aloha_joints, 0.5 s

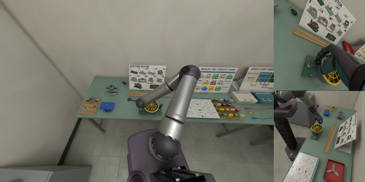R joints 36 66 49 128 48 -64 -44, 448 19 116, 0 2 -100, 89 -45 -1, 21, tips 13 27 124, 23 62 125, 6 62 124, -10 42 56, -22 41 51. Torso joints 838. Base. Head -10 52. Camera 15 140 897, 61 -11 -79, -17 -99 0
[0.625, 1.143, 0.853, 2.240, 0.835, -1.113, -0.774, 0.22, 0.013, 0.027, 0.124, 0.023, 0.062, 0.125, 0.006, 0.062, 0.124, -0.010, 0.042, 0.056, -0.022, 0.041, 0.051, 0.838, 0.000, 0.000, 0.000, -0.173, 0.907]

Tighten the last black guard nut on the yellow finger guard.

[0.448, 1.347, 1.029, 1.798, 1.654, -1.643, -0.057, 0.06, 0.020, 0.052, 0.116, 0.022, 0.053, 0.121, 0.006, 0.055, 0.121, -0.011, 0.042, 0.056, -0.021, 0.041, 0.052, 0.839, 0.000, 0.000, -0.001, -0.171, 0.905]
